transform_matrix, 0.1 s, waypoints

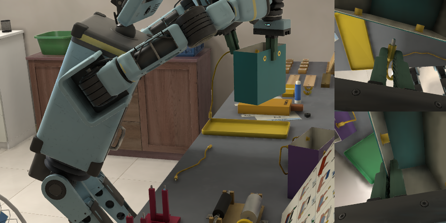R 592 -50 376, 1 0 -100, -79 61 0, 3. L 476 14 393, 26 12 -96, -58 -78 -25, 10. Base. Camera 388 -1720 714, -8 95 -29, 100 7 -5
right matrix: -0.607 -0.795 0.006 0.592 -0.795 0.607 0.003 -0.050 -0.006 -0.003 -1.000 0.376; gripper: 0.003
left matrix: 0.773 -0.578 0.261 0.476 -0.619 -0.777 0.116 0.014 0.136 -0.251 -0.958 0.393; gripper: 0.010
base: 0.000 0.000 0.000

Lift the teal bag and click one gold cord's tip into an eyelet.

right matrix: -0.607 -0.795 0.005 0.592 -0.795 0.607 0.004 -0.050 -0.006 -0.001 -1.000 0.377; gripper: 0.000
left matrix: 0.774 -0.577 0.261 0.476 -0.618 -0.777 0.116 0.015 0.135 -0.251 -0.958 0.393; gripper: 0.000
base: 0.001 0.000 0.000
